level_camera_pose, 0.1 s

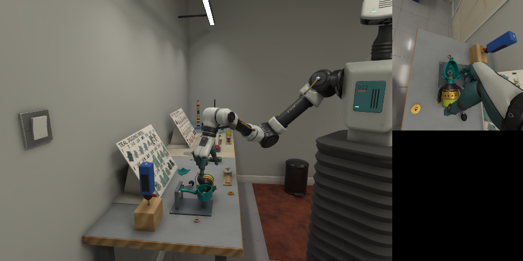R 46 357 881, 15 97 18, -60 24 -76, 67, tips 15 -9 124, 15 102 125, 6 43 74, -10 40 65, -21 39 59. Base. Camera 1300, 0 21 98, 100 2 0
R512589470515597518440524424067t500500500i500500500m500500500r500500500l500500500 B500500500

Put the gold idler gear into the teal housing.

R516590471515597517430523433048t500513500i500485496r500501501l501500499
